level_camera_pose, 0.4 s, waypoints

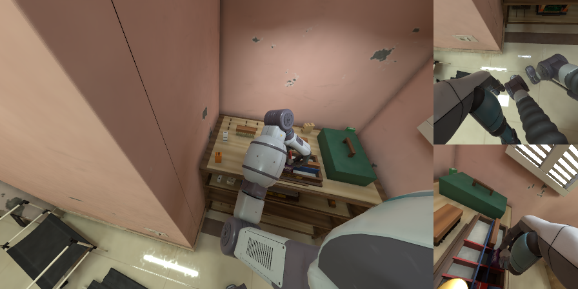R 354 601 432, 1 100 0, 90 -1 -43, 14, tips 22 39 153, 34 74 154, 8 74 154. L -126 803 -151, 32 63 -71, 25 -78 -58, 119, tips 21 14 152, 30 -130 154, 6 -130 154. Base. Camera 1476, 0 75 66, 100 0 0
R588650358501600500590499457014t500500500i500500500m500500500 L468701212532563429525422442119t500500500i500500500m500500500 B500500500

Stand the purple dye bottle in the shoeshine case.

R588652358501600500590499457000t501515496i498493498m500493497
